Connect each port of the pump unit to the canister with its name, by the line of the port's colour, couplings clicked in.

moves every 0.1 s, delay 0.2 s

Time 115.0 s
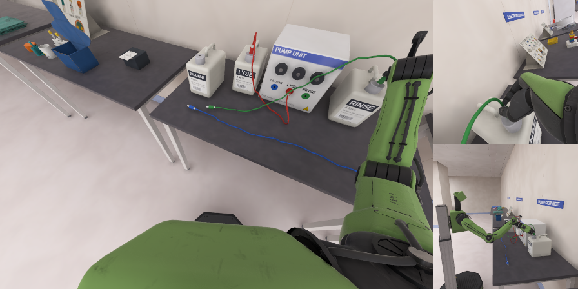C558 R656576376516556581598503479000t517539623i517556625m507545563r490543556e605588282 E504558

R502517503498500501500t503530485i505471484
R502520502t503528486i505472485
R502522502t502527488i504474487
R502520502t502525489i504475488
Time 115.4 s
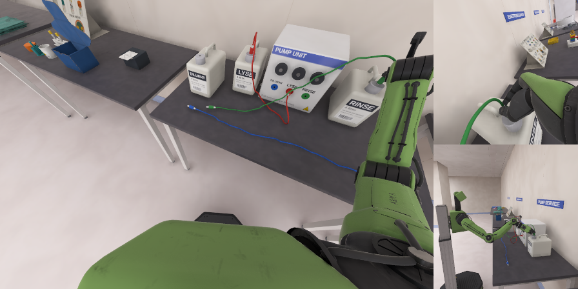C557 R656576377516555582598503479000t517539623i517556625m507545563r490543556e605588282 E504558

R502522502t502524490i504476489
R503522503497500502500t501523490i503477489
Rt501522490i503478490
Rt501522491
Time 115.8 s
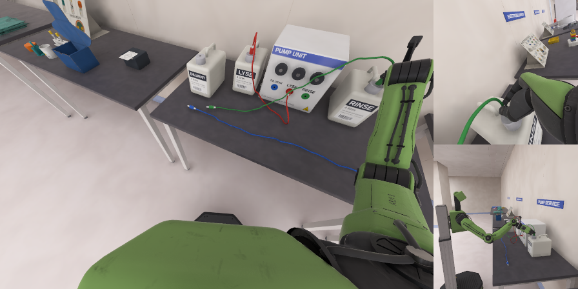C557 R657577377516555582598502479000t517539623i517557625m507545563r490543556e606589281 E504558

R503522503t501523490
Rt501524490i503476489
hold
R503521503
R502520503
R501517503t502523490i504478490
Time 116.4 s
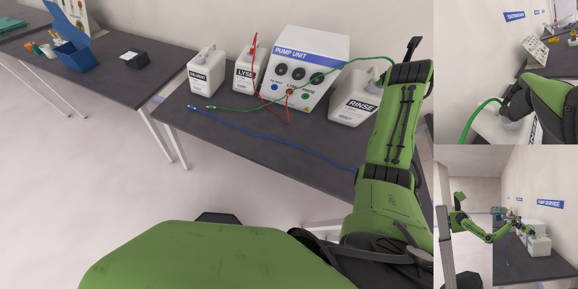C557 R657577377516554582598502480000t517539624i517557625m507545563r490543556e606589281 E504558

R501512502t502522490
R501507502497501502500t502521491i504479491
R501503501
R501498501
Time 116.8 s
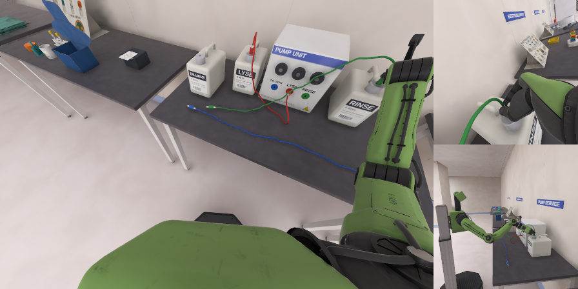C558 R656577376516556581598503479000t516539624i516557625m507545563r490543556e605588282 E504558

R501497501t502520491i504480491
R500496501t502520492
R500496500t502519492i504481492
hold
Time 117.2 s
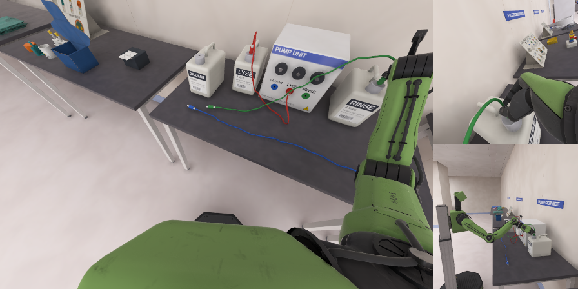C558 R656576376516558580598504478000t516539624i516557625m507545563r490543556e604587282 E504558

hold
Rt501518493i495486494
Rt501515494i493490495r500501499
Rt502516494i495489495
